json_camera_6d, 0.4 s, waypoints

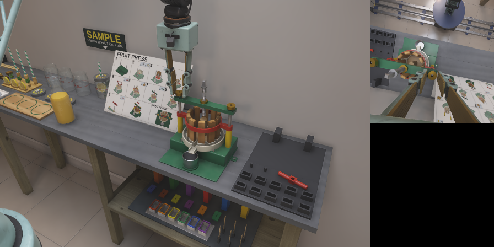R -22 -130 1072, 2 83 56, -91 -22 35, 37. Camera 737, -2 -83 -56
{"arm": {"position": [-0.022, -0.130, 1.072], "rotation": [-0.416, 0.516, -0.749, -0.909, -0.221, 0.353], "gripper": 0.037}}

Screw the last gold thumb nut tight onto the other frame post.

{"arm": {"position": [-0.022, -0.128, 1.072], "rotation": [0.023, 0.560, -0.828, -1.000, 0.026, -0.010], "gripper": 0.037}}
